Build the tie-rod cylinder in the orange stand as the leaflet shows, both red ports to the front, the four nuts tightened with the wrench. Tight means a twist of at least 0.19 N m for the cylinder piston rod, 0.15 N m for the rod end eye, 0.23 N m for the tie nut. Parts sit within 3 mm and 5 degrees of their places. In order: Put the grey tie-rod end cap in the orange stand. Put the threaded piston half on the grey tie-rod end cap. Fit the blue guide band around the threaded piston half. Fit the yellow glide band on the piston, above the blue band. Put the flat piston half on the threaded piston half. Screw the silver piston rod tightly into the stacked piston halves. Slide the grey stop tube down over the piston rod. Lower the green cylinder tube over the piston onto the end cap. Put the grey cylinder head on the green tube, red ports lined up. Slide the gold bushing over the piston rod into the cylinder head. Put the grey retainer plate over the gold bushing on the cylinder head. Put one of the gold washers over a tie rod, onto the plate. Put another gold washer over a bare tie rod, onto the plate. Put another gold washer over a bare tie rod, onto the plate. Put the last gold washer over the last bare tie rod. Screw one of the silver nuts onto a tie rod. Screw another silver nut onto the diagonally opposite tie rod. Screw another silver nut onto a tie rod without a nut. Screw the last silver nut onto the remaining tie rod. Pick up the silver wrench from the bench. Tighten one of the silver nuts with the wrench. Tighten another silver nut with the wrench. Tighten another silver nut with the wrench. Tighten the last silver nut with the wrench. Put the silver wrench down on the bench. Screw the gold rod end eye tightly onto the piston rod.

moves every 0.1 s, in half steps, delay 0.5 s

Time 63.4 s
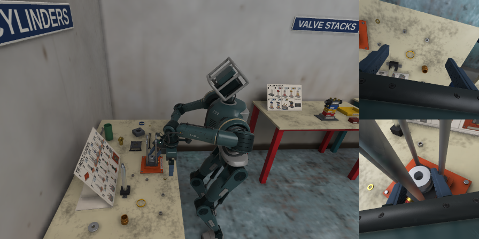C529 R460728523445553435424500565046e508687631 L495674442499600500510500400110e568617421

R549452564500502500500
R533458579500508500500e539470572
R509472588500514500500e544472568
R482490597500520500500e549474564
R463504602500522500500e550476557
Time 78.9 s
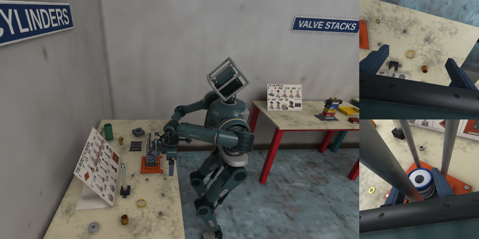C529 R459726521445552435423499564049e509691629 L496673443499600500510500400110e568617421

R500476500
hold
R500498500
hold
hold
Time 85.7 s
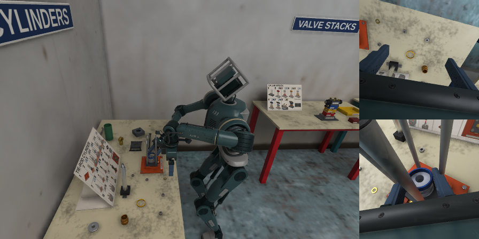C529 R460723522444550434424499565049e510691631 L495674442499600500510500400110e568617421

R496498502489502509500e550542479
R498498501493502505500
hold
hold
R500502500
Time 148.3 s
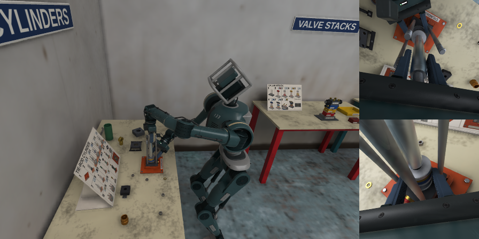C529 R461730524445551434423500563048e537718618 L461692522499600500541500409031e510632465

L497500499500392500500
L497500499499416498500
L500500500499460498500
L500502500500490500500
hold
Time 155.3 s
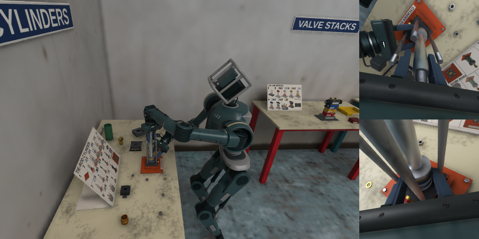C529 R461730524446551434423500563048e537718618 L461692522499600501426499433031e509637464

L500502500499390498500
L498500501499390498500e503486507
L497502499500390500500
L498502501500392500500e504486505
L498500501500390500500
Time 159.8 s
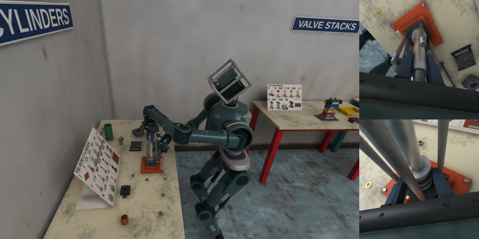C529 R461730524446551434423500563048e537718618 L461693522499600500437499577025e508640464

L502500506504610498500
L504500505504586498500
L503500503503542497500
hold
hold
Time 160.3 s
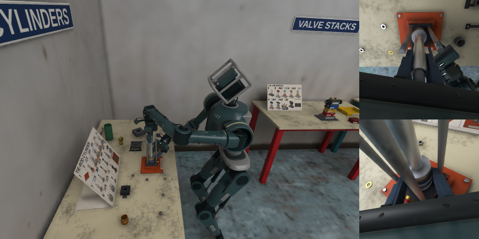C529 R461730524445551434423500563048e537718618 L461693522500600500535500594025e508642464

hold
L503500503503500497510
L503500503503500497506
L501502502
hold
L498502501500474500500
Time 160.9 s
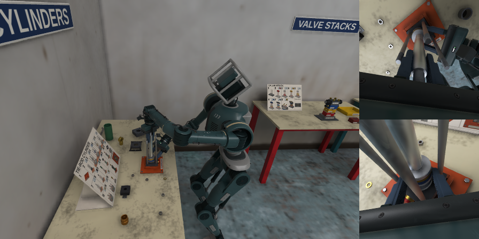C529 R461730524446551434423500563048e537718618 L461693522500600500568501573025e508643464

L498500501500430500500e503492497
L500500500500400500500
L500500500499392498500
L497502499499390498500e502494499
L497502499500390500500
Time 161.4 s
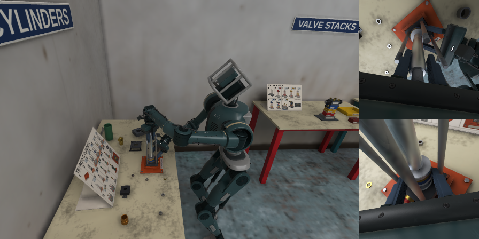C529 R461730524446551434423500563048e537718618 L461693522501600501566499575031e508643464

L499500498500390500500
L499500498499390498500e502490499
L499500498499392498500
L500500500500392500500
L500502500500390500500e502490499
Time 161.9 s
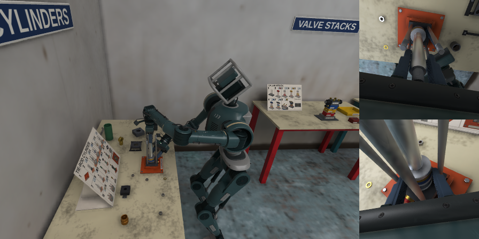C529 R461730524446551434423500563048e537718618 L461693523500600501488499599031e508642464

L499500498499390498500
L500500500499390498500
L500502500500390500500e503486501
L500502500500390500500
L500500500501390497500
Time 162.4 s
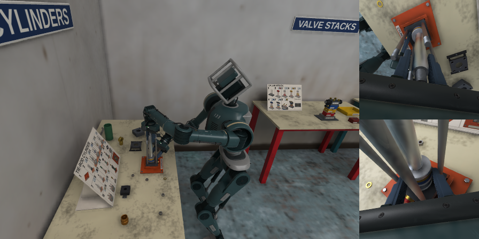C529 R461730524446551434423500563048e537718618 L461693522499600501408499540031e509640463

L500500500501390497500
L500500500499390498500e502486506
L500502500499392498500
L498500501500392500500
L498500501500390500500e502486506
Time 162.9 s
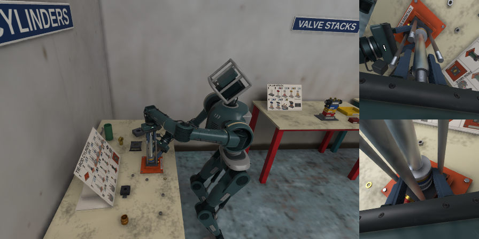C529 R461730524446551434423500563048e537718618 L461693522499600501426499432031e509636464

L500500500499390498500
L498502501499390498500
L498502501500390500500e502486506
L498500501500390500500
L498500501500392500500
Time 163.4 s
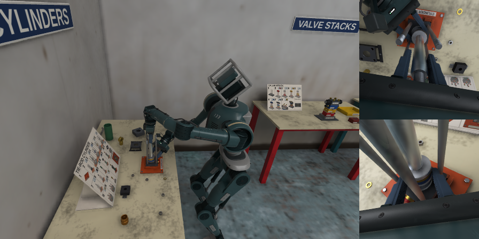C529 R461730524446551434423500563048e537718618 L461693522499600500521500402031e510633465

L498500501500392500500e503484507
L498500501499390498500
L499500498499414498500
L499502498500460500500
hold
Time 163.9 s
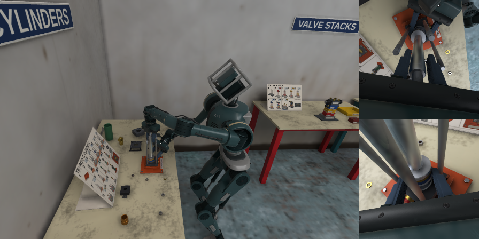C529 R461730524446551434423500563048e537718618 L461693523500600500595500469031e510630466

hold
L500500500500500500494
hold
L500500500501500497494
hold
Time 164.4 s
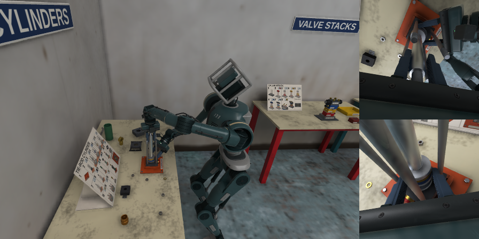C529 R461730524446551434423500563048e537718618 L461693523500600500593500538031e511628467

L503500503501508497494
L505500502499546498500e500502500
L504500500501588497500
L504500500501608497500e498512494
L503500501501612497500
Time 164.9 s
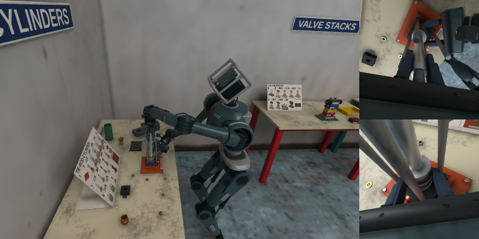C529 R461730524446551434423500563048e537718618 L460693522500600500592500538025e511628467

L503500501499612498500
L503500501502612499500e497512493
L502500499502612499500
L501500502500610500500
L501500502500610500500e498510496
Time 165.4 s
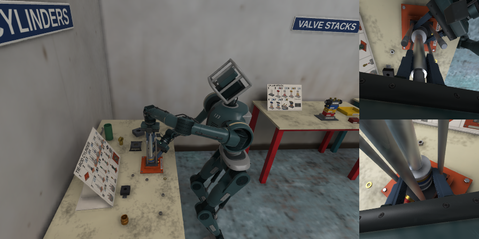C529 R461730524446551434423500563048e537718618 L461693522499600500599501485025e511629466

L500502500502610499500
L500502500502610499500
L498500501503610501500e498510494
L499500503503610501500
L499500503503610501500
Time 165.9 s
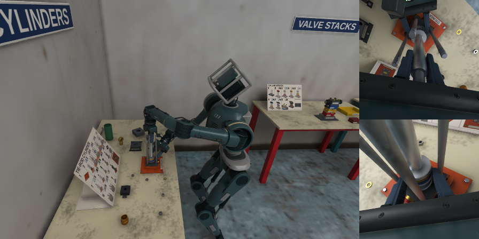C529 R461730524446551434423500563048e537718618 L461693522499600499526499403025e510634465

L500500504503610501500e498510496
L500502504504610500500
L500502504504610498500e500508496
L500502504504610498500
L500500506504610498500
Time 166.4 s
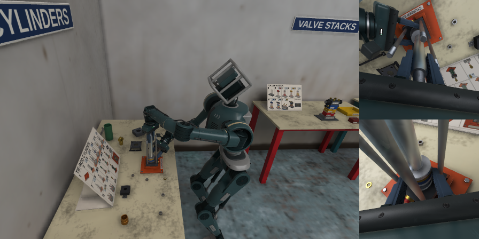C529 R461730524445551434423500563048e537718618 L461693522499600500437499422025e509636464

L502500506504610498500e499510498
L502500506504610498500
L502502506504610498500
L502502506504610498500e498508501
L502500506504610498500
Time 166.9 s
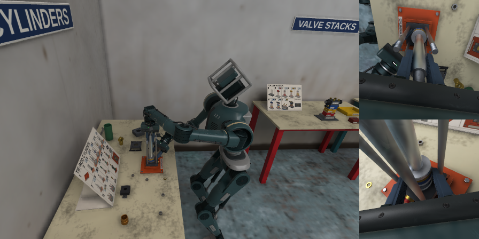C529 R461730524446551434423500563048e537718618 L461693522499600500401499515025e509639464

L502500506504610498500
L502500506504610498500e498508501
L504502505504610498500
L504502505504604498500e498502501
L503500503503564497500
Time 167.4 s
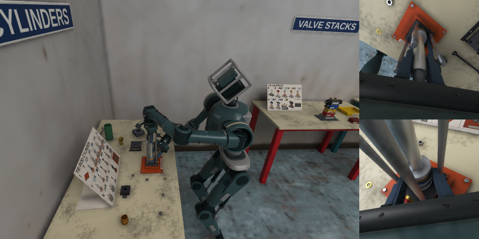C529 R461730524445551434423500563048e537718618 L460693522499600500472500596025e508641464

L503500503503522497500
hold
hold
L503500503503500497510
L503500503503500497506
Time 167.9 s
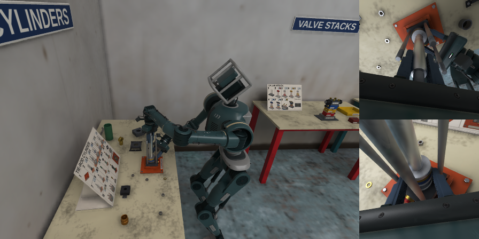C529 R461730524445551434423500563048e537718618 L461693522499600500560501580025e508642464

hold
hold
L498502501500492500500
L498502501500452500500
L500502500499412498500
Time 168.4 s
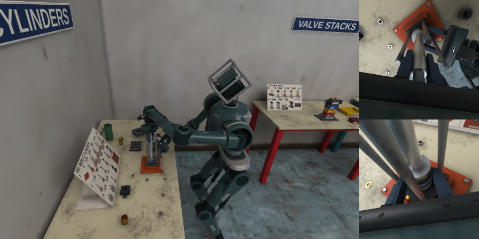C529 R461730524446551434423500563048e537718618 L461693522500600500568500574027e508642464

L499502498501394497500e501494497
L497500499500390500500
L497500499498388501500
L500500500499388498500e502492499
L499500498499390498500
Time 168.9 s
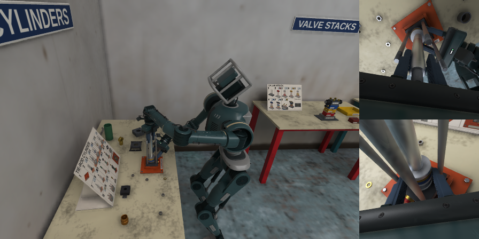C529 R461730524446551434423500563048e537718618 L461693523500600501556499583031e508643464

L497500499500390500500
L497502499500390500500e503488497
L499502498499390498500
L500500500499390498500
L500500500499390498500
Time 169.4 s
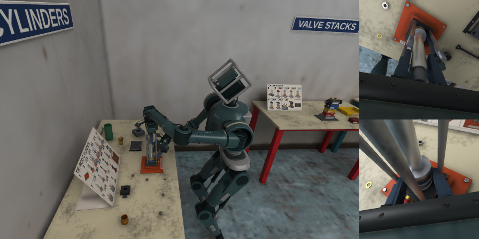C529 R461730524446551434423500563048e537718618 L461693522500600501447499585031e508641464

L500500500500390500500e504486498
L500502500500388500500
L500500500499388498500
L500500500499390498500e502490504
L500500500500390500500
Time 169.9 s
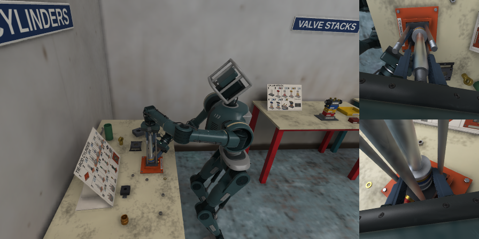C529 R461730524446551434423500563048e537718618 L461693522499600501400499497031e509639463

L500502500500390500500e502488504
L500502500501390497500
L498500501499390498500e502490506
L498500501500390500500
L498500501500396500500e502486506
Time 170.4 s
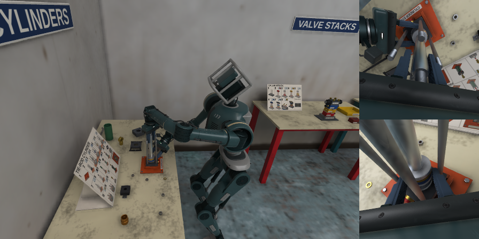C529 R461730524446551434423500563048e537718618 L461693522499600500454500411031e509636464

L500502500500436500500
L498500501500478500500
hold
hold
L500502500500502500469
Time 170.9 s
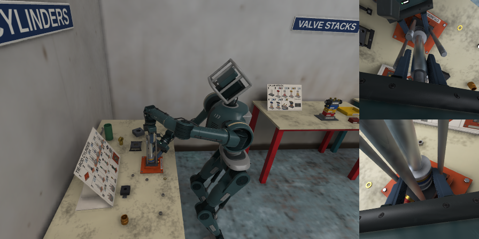C529 R461730524446551434423500563048e537718618 L461693523499600500545500410031e510634465

hold
hold
hold
L499502498500508500500
L499502498500546500500
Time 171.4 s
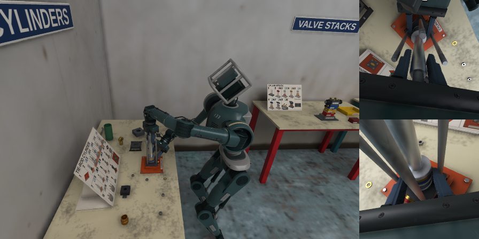C529 R461730524446551434423500563048e537718618 L461693523499600500568500427031e510632465

L499502498500586500500e498508496
L499502498500606500500
L498502501500610500500
L498502501503610501500e498510494
L498502501503610501500
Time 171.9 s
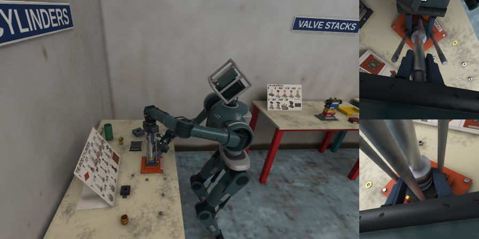C529 R461730524445551434423500563048e537718618 L461693523499600500563500422025e510633465

L497502503503610501500
L497502503503610501500e498510496
L498502505503610501500
L499502507504610500500
L499502507504610500500e497510499
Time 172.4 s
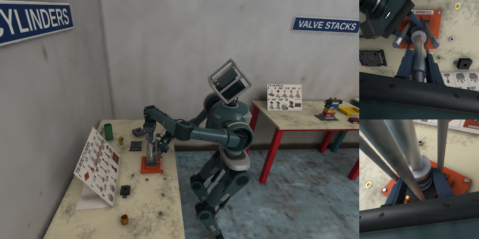C529 R461730524445551434423500564048e537718618 L461693522499600500478500402025e509635464

L499502507504612500500
L501502508504612500500
L501502508506610498500e499508498
L501502508506610498500e499508498
L504502509506612498500e499510498
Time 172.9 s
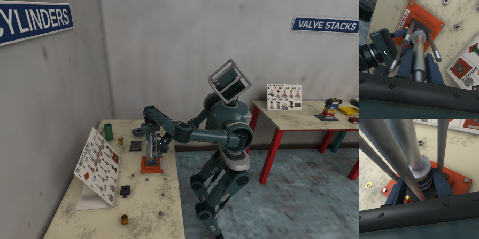C529 R461730524445551434423500564048e537718618 L461693521499600499405499469025e509638464

L504502509504612498500e498510501
L506502508503610497500e498512501
L505502507505610496500e499510498
L506502504505604496500e499504498
L506502504502564495500
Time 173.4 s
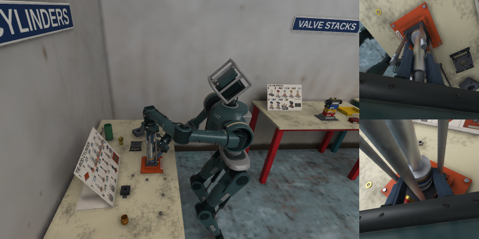C529 R461730524445551434423500563048e537718618 L460693521499600500433499575025e508641464

L506502504502522495500
hold
hold
hold
L505502502502508495500
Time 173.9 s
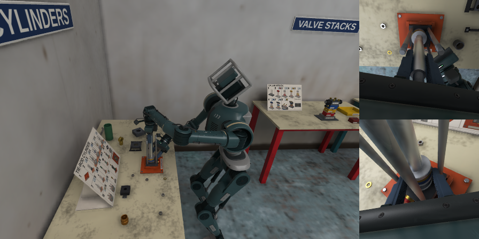C529 R461730524445551434423499563048e537718618 L460693522498600500524500597025e508642464

L506502504502540495500
L506502504503568497500
L505502502501552497500
hold
hold
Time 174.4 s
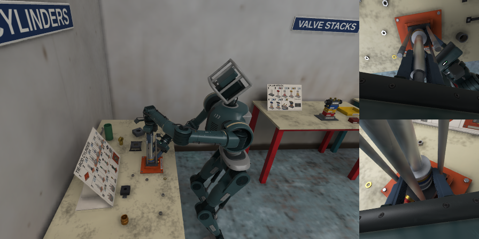C529 R461730524445551434423499564048e537718618 L460693522499600500530500595025e508642464

hold
L503502501501502497510
L503502501501502497506
L503502501
hold
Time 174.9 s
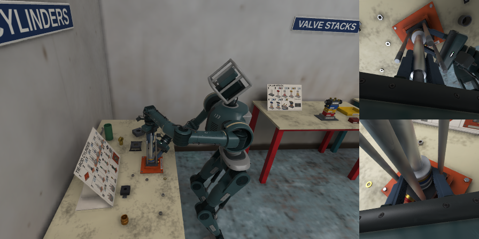C529 R461730524445551434423499564048e537718618 L460693522499600500559500581025e508643464

L500500500501480497500
L497500499501442497500
L497502499500418500500e500492500
L497502499500410500500
L498500501500410500500
L499502498499410498500e503494497
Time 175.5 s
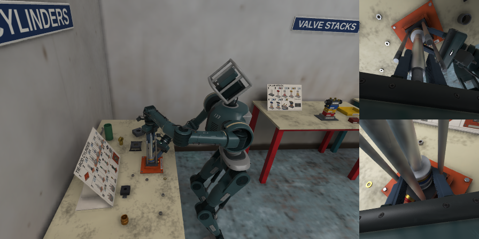C529 R461730524446551434423500563048e537718618 L461693523500600501558499581031e508643464

L499502498499430498500
L497500499500466500500
L498500501
hold
hold
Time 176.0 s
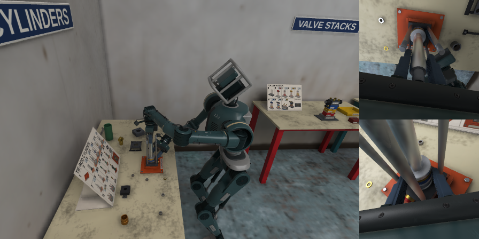C529 R461730524446552434423500563048e537718618 L461693523500600501492499600031e508642464

L497502499499502498469
hold
L500502500500500500500
hold
hold
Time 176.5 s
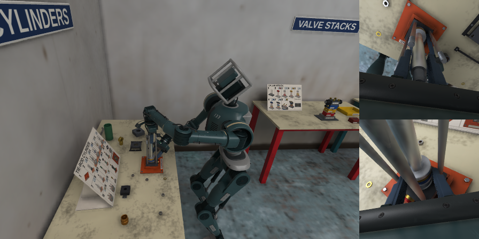C529 R461730524446551434423500563048e537718618 L461693522500600501461499592031e508642463

hold
L499500503503520501500
L499500503503558501500
L499500503502584499500e500504500
L501500502502592499500
L501500502503574501500
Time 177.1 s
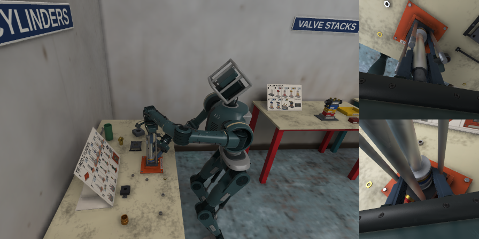C529 R461730524446551434423500563048e537718618 L461693522500600500462500592025e508641464

L501502502504538498500
hold
hold
L502500504502502499510
L502500504502502499506
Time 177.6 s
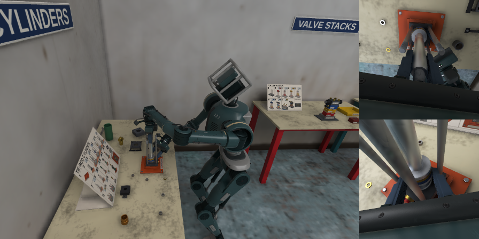C529 R461730524445551434423500564048e537718618 L461693522500600500521500598025e508643464

hold
hold
L499502498502492499500
L499502498502452499500e502494495
L497502499500412500500
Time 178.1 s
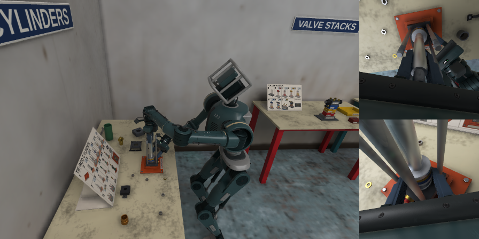C529 R461730524445551434423500564048e537718618 L461693523500600500530500595030e508643464

L497500499500394500500
L497502499500390500500e500492500
L499502498499390498500
L500500500499390498500
L499500498499388498500e502490499
